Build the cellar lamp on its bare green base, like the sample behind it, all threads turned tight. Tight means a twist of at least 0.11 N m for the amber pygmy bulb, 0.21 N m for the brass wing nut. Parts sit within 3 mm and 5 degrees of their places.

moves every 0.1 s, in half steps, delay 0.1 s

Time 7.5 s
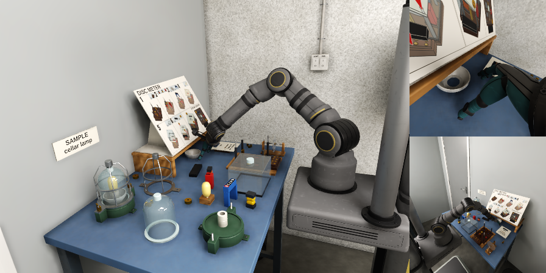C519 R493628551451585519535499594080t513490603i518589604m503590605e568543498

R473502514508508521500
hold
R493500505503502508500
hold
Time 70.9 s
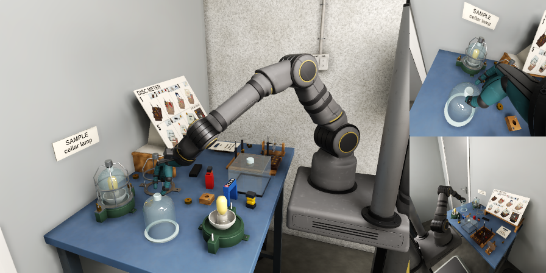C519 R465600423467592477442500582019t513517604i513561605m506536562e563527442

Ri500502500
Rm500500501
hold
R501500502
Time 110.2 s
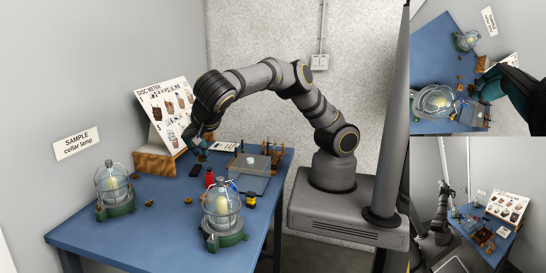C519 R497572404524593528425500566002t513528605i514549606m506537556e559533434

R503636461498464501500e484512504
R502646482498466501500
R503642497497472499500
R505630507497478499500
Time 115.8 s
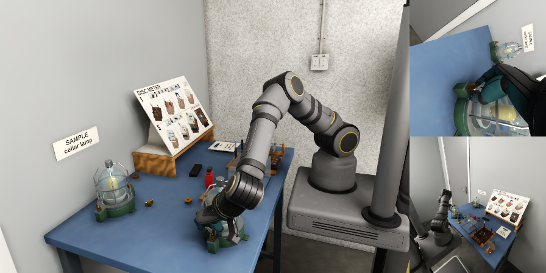C519 R501620400515593533409500542012t513522605i513555606m506537558e554538435

Rt500492499m500499503
Rm499501503
Rt500499500
hold
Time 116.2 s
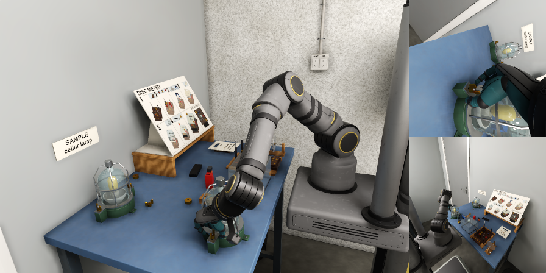C519 R501620400515593533409500542024t513514604i513565606m505537561e554538435

Rm500500501
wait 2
R505490492498504494500
R512484487496508489500e494506502
R523480492493510486500e496500508
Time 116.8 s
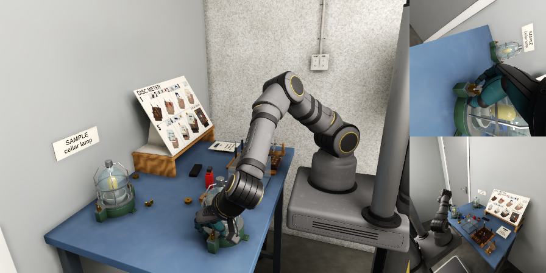C519 R501619399517593532410502543024t513514605i513565606m505537562e553538435

R529484502493512486500
R534488507493512486500
R537492502493512486500
R533496492
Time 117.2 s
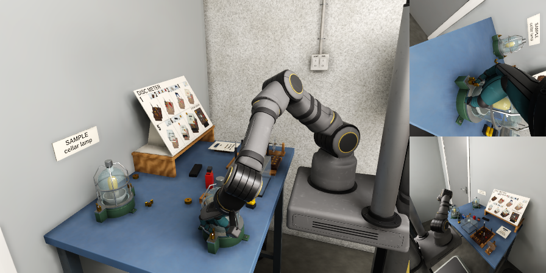C519 R506617398526593526413511549026t513514605i513568606m505537562e554537437

R530498483i499496499
R516500475i499493499
R501500468i500492499
R483500470i501493499
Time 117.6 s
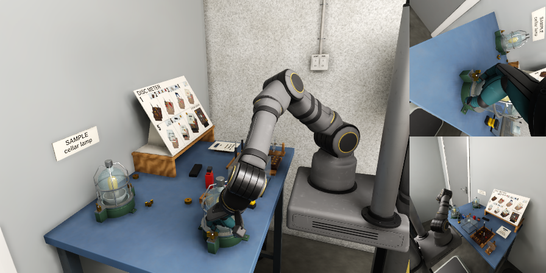C519 R510617395529592525415514550025t513514605i511567605m505536562e554537436

R472500476500500500500i502493500
R464502488
R460502500
R465502515i501501500
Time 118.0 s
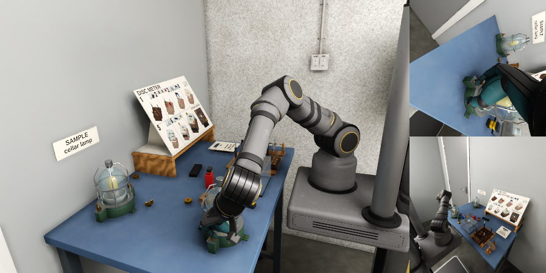C519 R505617392530592525415514551020t513514605i513558605m505536562e552541433

R474500527i500504501
R491500533i500506501
R505500537i499508501
R520500533i499508500
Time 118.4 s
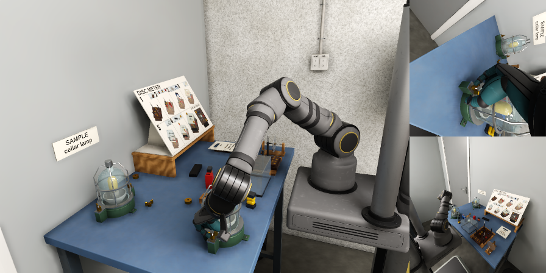C519 R502617396529592525415514550021t513514605i514560605m505536562e552540435

R533500526i498507500
R539500514i498506500e510482516
R540500500i498502500
R533500486
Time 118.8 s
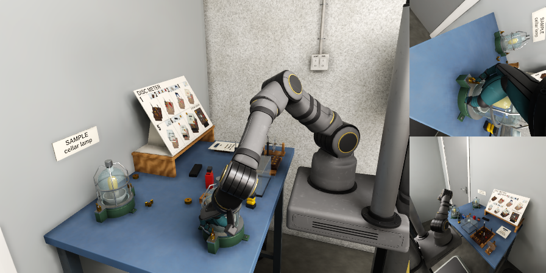C519 R507617398529592525415513550027t513514605i513571605m505536562e553537438

R523500477i499495500
R508500469i500493500
R493500469i501491500
R477500472i502489500
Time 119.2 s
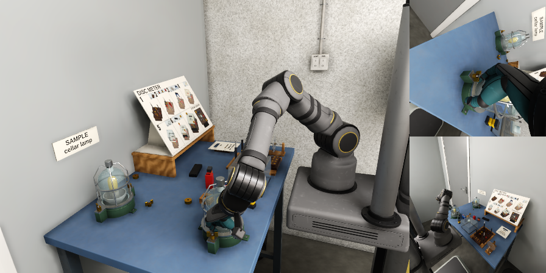C519 R509617395529592525415513551027t513514605i510572605m505536562e553538435

R467500478i502488500
R462502488i502490500
R462502507i502497500
R472500523
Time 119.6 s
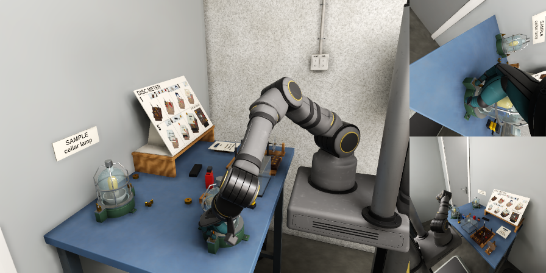C519 R504618392530592525415514551020t513514605i513557605m505536562e551542433

R484500531i500504501
R500500536i500506501
R517500534i499508501
R529500528i499508501
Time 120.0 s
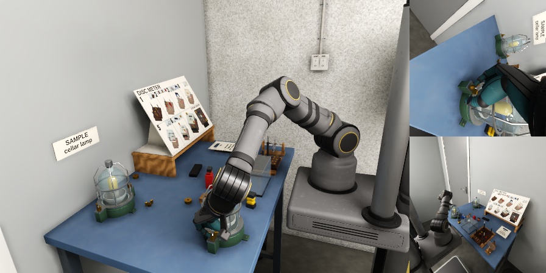C519 R503618396529592525414514550021t513514605i515560605m505536562e552540436

R539500520i498507500
R541500507i498504500
R538500493
R526500478i498496500
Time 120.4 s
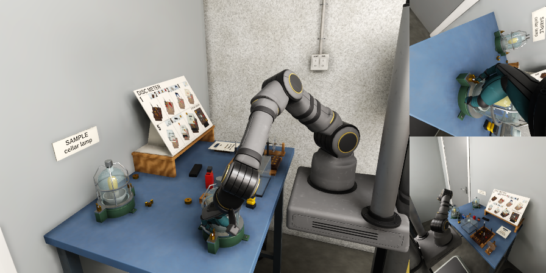C519 R508618398529592525415513550027t513514605i513571606m505536562e554536437

R514500469i499494500
R497500467i500492500
R483500470i502491500
R470502475i502490499
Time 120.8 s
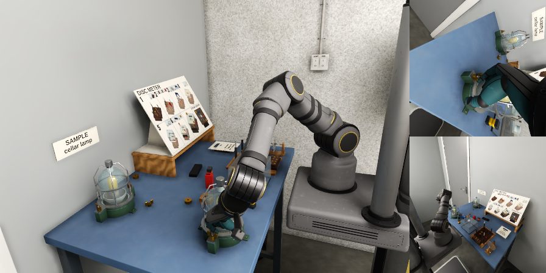C519 R509617394529592525415513551025t513514605i511566605m505536562e553539434

R461504486i502494499
R462502505
R468500518e487512511
R481500530i500504501
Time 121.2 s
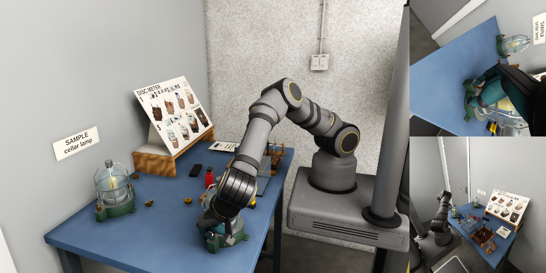C519 R503618393529592525415514550020t513514605i514558604m505536562e551542433

R496500536i500506501
R513500536i499507501
R525500529i499507501
R537500521i498507501
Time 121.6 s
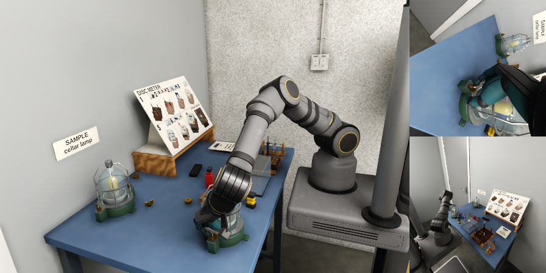C519 R503618397529592525414513550023t513514605i514563605m505536562e552539437

R541500508
R538500495
R532498482i499497500
R518498472i499494500
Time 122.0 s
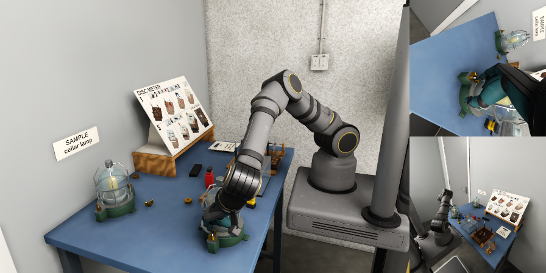C519 R509618397529592525415513550027t513514605i512572606m505536562e554537437

R504500469i500492500
R487500469i501491500
R473502474i502490500
R462502484i502493499
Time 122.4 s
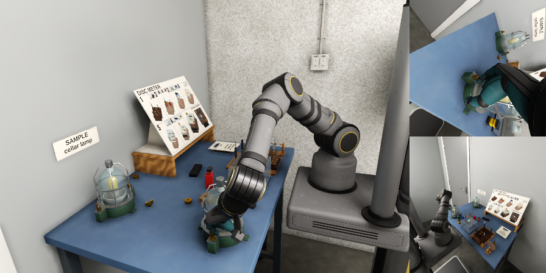C519 R508618393529592525415513551023t513514605i511564605m505536562e553540434

R460502500
R465500515
R475500526i501503501
R491500533i500505501
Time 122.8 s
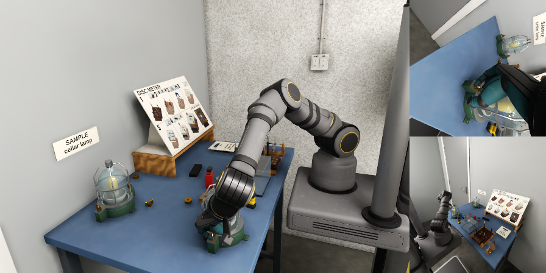C519 R502618393529592525415514550020t513514605i513558604m505536562e551542433

R507500536i500506501
R519502529i499507501
R526504525i499507501
R530504517
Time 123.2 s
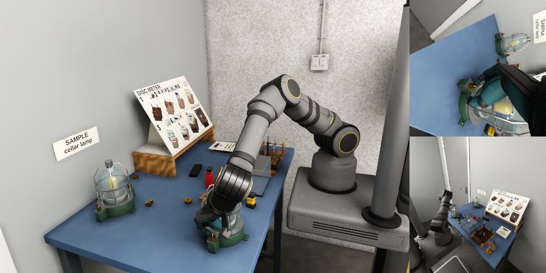C519 R504618398529592525414513550024t513514605i514565606m505536562e552539437

R531502510i498502500
R529500502
R524500496i499497500
R518500491i499494500
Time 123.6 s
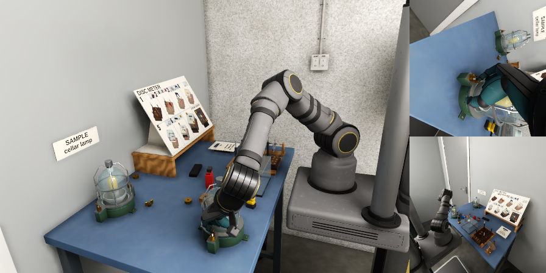C519 R508619399529592525415513550027t513514605i512571606m505536562e554537437

R515500488i500493500
R511500490i500491499
Ri501489499
Ri501488499
